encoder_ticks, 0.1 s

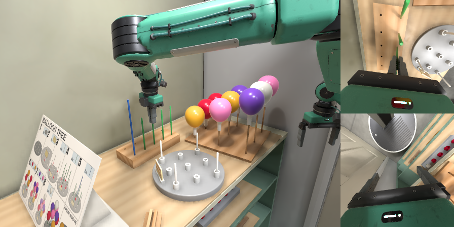R joints -36 -5 -28 136 -21 -105 46, 202 -99 121, 0 0 -100, 50 87 0, 110. L joints 80 47 -105 77 -92 67 -47, 654 368 175, -1 1 -100, -98 -20 0, 7. Torso joints 887. Base. Camera -136 722 569, 80 -45 -39, -51 -86 -5
1641,1989,1727,3600,1812,859,2567,110,2958,2578,853,2925,997,2814,1516,7,887,0,0,2048

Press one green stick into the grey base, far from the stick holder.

1641,1989,1726,3600,1812,859,2567,110,2958,2580,855,2925,999,2814,1514,0,887,0,0,2048
